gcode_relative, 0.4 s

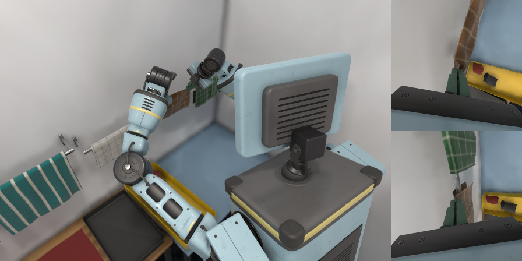R 679 -14 467, 52 23 -82, -79 -24 -57, 2. L 632 174 468, 47 -4 -88, -86 -24 -45, 2. Base. Camera -122 456 1099, 60 -39 -70, -52 -85 2

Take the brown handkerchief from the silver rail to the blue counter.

T1 G91 G1 X-12.4 Y-2.2 Z27.3 A0.8 B-3.1 C-0.2 S4.5
T2 G91 G1 X-16.4 Y-4.4 Z27.3 A2.1 B-7.8 C-0.1 S4.6
